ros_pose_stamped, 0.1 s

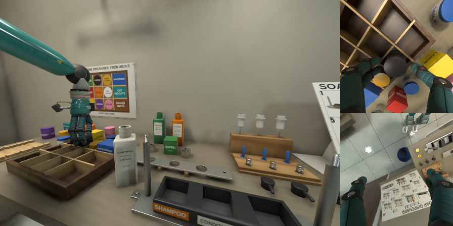R 476 -305 427, 0 1 -100, 0 100 1, 126, tips 0 -75 146, 12 74 147, -12 74 147. L 289 583 65, 0 0 -100, 54 84 0, 64, tips 0 41 145, 12 -40 147, -12 -40 147. Base. Head 40 8. Camera 178 60 220, 76 64 -14, 64 -77 0
right_pose: {position: {x: 0.4760, y: -0.3048, z: 0.4268}, orientation: {x: 0.001, y: 1.000, z: 0.003, w: 0.002}}
right_gripper: {position: 0.1261}
right_thumb: {thumb_x: 0.0000, thumb_y: -0.0749, thumb_z: 0.1456}
right_index: {index_x: 0.0115, index_y: 0.0736, index_z: 0.1467}
right_middle: {middle_x: -0.0115, middle_y: 0.0736, middle_z: 0.1467}
left_pose: {position: {x: 0.2886, y: 0.5829, z: 0.0649}, orientation: {x: -0.281, y: -0.960, z: 0.001, w: 0.001}}
left_gripper: {position: 0.0642}
left_thumb: {thumb_x: 0.0000, thumb_y: 0.0413, thumb_z: 0.1452}
left_index: {index_x: 0.0115, index_y: -0.0403, index_z: 0.1467}
left_middle: {middle_x: -0.0115, middle_y: -0.0398, middle_z: 0.1466}
base: {forward: 0.0000, left: 0.0000, turn_left: 0.000}
head: {pan: 0.700, tilt: 0.141}

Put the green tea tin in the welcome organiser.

right_pose: {position: {x: 0.4759, y: -0.3049, z: 0.4268}, orientation: {x: 0.001, y: 1.000, z: 0.003, w: 0.002}}
left_pose: {position: {x: 0.2897, y: 0.5800, z: 0.0789}, orientation: {x: -0.297, y: -0.955, z: 0.001, w: 0.002}}
left_gripper: {position: 0.0649}
left_thumb: {thumb_x: 0.0000, thumb_y: 0.0416, thumb_z: 0.1453}
left_index: {index_x: 0.0115, index_y: -0.0408, index_z: 0.1467}
left_middle: {middle_x: -0.0115, middle_y: -0.0397, middle_z: 0.1466}
